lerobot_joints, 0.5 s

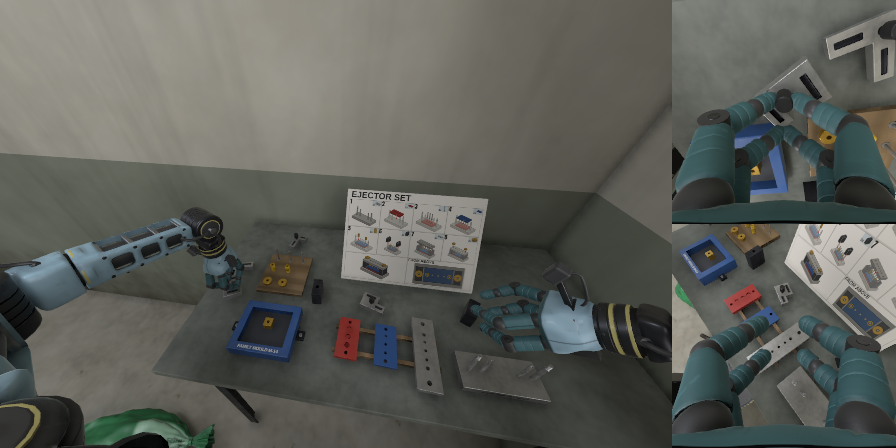R joints 2 52 10 135 -94 78 -109, 417 -182 251, 38 65 -66, 86 -52 -1, 26, tips 19 -21 131, 19 21 131, -19 21 131, -19 -21 131. L joints 60 76 -72 96 -98 79 18, 448 427 79, 1 0 -100, 100 -2 1, 9, tips 19 12 129, 19 -13 130, -19 -4 130, -19 4 130. Torso joints 760. Base. Camera 137 24 622, 76 20 -62, 26 -97 0
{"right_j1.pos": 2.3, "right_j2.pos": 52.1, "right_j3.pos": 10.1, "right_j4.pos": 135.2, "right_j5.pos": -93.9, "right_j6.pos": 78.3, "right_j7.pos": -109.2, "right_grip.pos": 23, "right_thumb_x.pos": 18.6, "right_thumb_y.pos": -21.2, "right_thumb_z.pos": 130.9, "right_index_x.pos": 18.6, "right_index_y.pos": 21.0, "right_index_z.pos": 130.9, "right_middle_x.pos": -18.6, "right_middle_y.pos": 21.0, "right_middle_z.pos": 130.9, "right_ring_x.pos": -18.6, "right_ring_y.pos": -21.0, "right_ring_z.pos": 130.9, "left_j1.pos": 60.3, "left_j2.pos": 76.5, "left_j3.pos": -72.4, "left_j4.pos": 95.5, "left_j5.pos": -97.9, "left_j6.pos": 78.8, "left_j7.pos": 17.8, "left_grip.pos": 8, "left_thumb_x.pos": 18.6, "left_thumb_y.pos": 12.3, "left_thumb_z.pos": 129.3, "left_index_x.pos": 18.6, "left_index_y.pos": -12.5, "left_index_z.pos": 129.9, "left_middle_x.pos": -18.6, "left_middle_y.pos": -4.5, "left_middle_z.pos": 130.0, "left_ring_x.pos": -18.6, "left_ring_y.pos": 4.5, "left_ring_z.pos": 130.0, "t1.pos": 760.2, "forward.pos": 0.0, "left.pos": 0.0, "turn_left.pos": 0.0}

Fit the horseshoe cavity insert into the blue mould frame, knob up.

{"right_j1.pos": 2.2, "right_j2.pos": 52.1, "right_j3.pos": 10.2, "right_j4.pos": 135.3, "right_j5.pos": -93.9, "right_j6.pos": 78.3, "right_j7.pos": -109.3, "right_grip.pos": 24, "right_thumb_x.pos": 18.6, "right_thumb_y.pos": -21.9, "right_thumb_z.pos": 130.7, "right_index_x.pos": 18.6, "right_index_y.pos": 22.1, "right_index_z.pos": 131.1, "right_middle_x.pos": -18.6, "right_middle_y.pos": 22.1, "right_middle_z.pos": 131.1, "right_ring_x.pos": -18.6, "right_ring_y.pos": -22.1, "right_ring_z.pos": 131.1, "left_j1.pos": 60.2, "left_j2.pos": 78.8, "left_j3.pos": -70.8, "left_j4.pos": 113.4, "left_j5.pos": -99.4, "left_j6.pos": 82.1, "left_j7.pos": 57.4, "left_grip.pos": 0, "left_thumb_x.pos": 18.6, "left_thumb_y.pos": -16.0, "left_thumb_z.pos": 111.3, "left_index_x.pos": 18.6, "left_index_y.pos": 29.0, "left_index_z.pos": 97.3, "left_middle_x.pos": -18.6, "left_middle_y.pos": 34.0, "left_middle_z.pos": 93.3, "left_ring_x.pos": -18.6, "left_ring_y.pos": -34.0, "left_ring_z.pos": 93.3, "t1.pos": 760.4, "forward.pos": 0.0, "left.pos": 0.0, "turn_left.pos": 0.0}
